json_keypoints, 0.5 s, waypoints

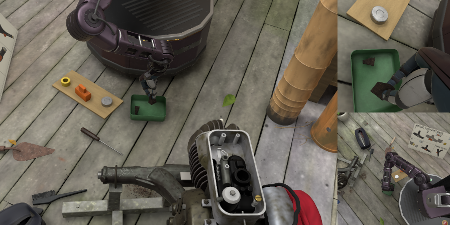R 316 -221 90, 41 4 -91, -90 -11 -42, 0, tips 12 30 104, 13 48 106, 6 37 54, -8 33 49, -17 33 44. Base. Camera 961 -812 1041, -44 47 -76, 63 77 11
{"arm": {"points": [265.8, -225.4, 199.1, 324.7, -219.8, 94.2, 306.5, -222.1, 85.8], "thumb": [12.2, 29.6, 104.4], "index": [13.4, 47.5, 105.5], "middle": [5.7, 37.3, 53.8], "ring": [-8.0, 33.2, 48.7], "little": [-17.5, 32.6, 44.2]}, "base": [0.0, 0.0, 0.000]}

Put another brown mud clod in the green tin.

{"arm": {"points": [260.2, -217.9, 149.0, 314.2, -210.6, 41.6, 295.6, -213.3, 34.0], "thumb": [13.4, 42.3, 100.5], "index": [15.2, 34.6, 100.6], "middle": [5.6, 37.3, 53.6], "ring": [-8.1, 33.4, 48.4], "little": [-17.1, 32.6, 44.2]}, "base": [0.0, 0.1, 0.000]}
